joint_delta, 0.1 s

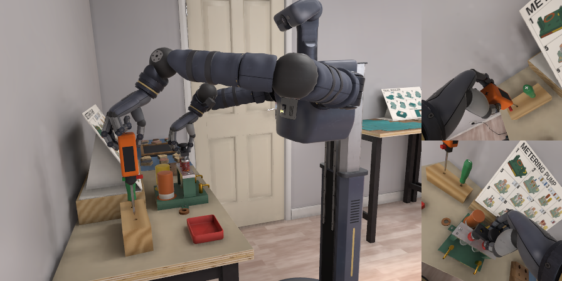R joints 78 30 -77 117 47 -95 77, 509 -54 183, 0 -1 -100, 100 5 0, 22, tips 15 27 124, 21 65 125, 4 64 125, -12 63 122, -28 60 109. L joints 100 40 -89 80 70 -70 46, 686 222 277, 2 -1 -100, -100 -4 -2, 36, tips 16 -21 124, 25 -72 125, 6 -72 125, -10 -43 56, -22 -42 51. Torso joints 735. Base. Camera 644 990 426, -22 -95 -20, -97 23 -5

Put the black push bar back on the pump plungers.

R497504497501500509484486t500529489i500483494m500491497r501495498l500500500 L501501501501501499500485t504470491i498515497m500514495r500500500l501501501 B500500500
